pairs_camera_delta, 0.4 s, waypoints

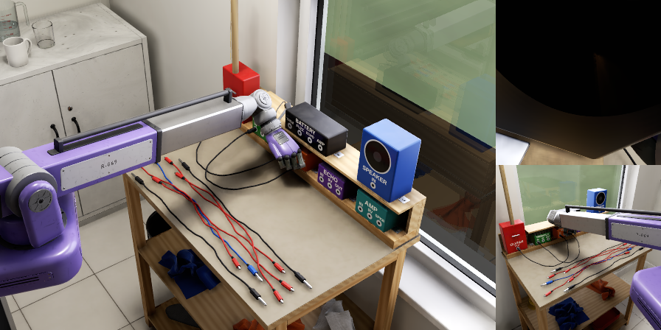R 146 12 1915, 26 79 56, 46 40 -79, 0, tips 13 36 105, 19 60 104, 7 33 70, -7 29 65, -17 31 57. Base. Camera 2053, 0 -80 -61

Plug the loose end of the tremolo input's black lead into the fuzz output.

position x=-8 y=+0 z=-7 rotation rx=-0.1 ry=-0.1 rz=+0.1 grip=+5 thumb thumb_x=+3 thumb_y=-7 thumb_z=+0 index index_x=+0 index_y=+5 index_z=+1 middle middle_x=+0 middle_y=+1 middle_z=+9 ring ring_x=-1 ring_y=+1 ring_z=+6 little little_x=+0 little_y=+0 little_z=+7 | base forward=+0 left=+0 turn_left=+0.0
